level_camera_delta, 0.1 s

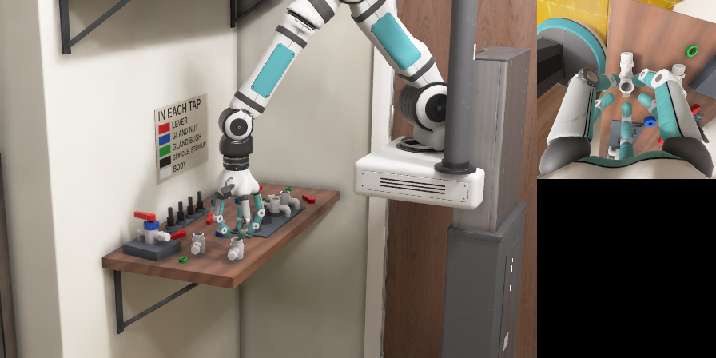R -75 595 1812, 0 100 0, -43 0 90, 41, tips 0 -28 147, 26 -9 147, 17 23 147, -17 23 147, -27 -9 147. Base. Camera 666, 0 25 97, 100 0 0

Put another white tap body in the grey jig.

R501504500500501500499i500500500m500500500r500500500l500500500 B500500500
